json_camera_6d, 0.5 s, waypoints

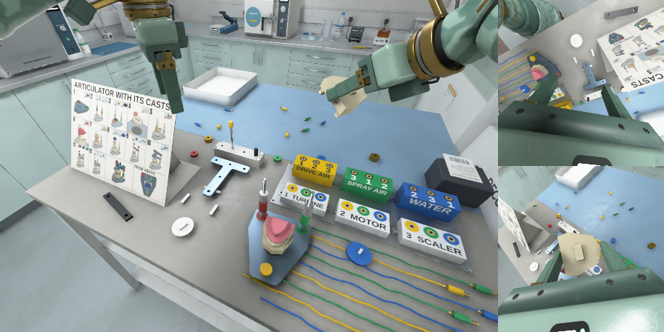R 185 -139 388, -33 2 95, 90 -29 32, 69. L -145 -129 390, 0 75 66, -48 -58 66, 82. Base. Head 0 42. Camera 514, 0 -74 -67
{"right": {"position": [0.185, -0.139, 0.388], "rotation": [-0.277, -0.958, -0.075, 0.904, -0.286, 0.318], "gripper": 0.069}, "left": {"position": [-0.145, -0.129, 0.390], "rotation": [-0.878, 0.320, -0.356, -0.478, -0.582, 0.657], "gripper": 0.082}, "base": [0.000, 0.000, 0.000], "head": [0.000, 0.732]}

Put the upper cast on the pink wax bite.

{"right": {"position": [0.123, -0.075, 0.423], "rotation": [-0.747, -0.660, -0.084, 0.616, -0.733, 0.288], "gripper": 0.059}, "left": {"position": [-0.145, -0.129, 0.390], "rotation": [-0.878, 0.319, -0.356, -0.478, -0.581, 0.659], "gripper": 0.082}, "base": [0.000, 0.000, 0.000], "head": [0.002, 0.734]}
